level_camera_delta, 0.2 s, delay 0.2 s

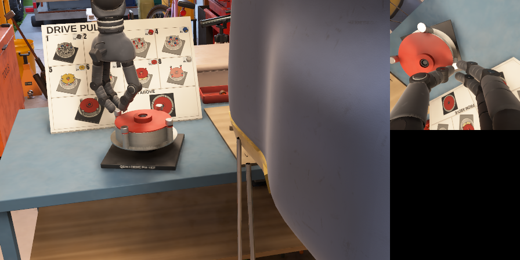R -196 415 1072, 1 100 0, -90 1 44, 1, tips 0 -12 176, 15 12 178, -15 11 177. Camera 534, -1 42 91, 100 2 0

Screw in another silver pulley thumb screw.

R493500499499412500504t500498501i500501501m500501500
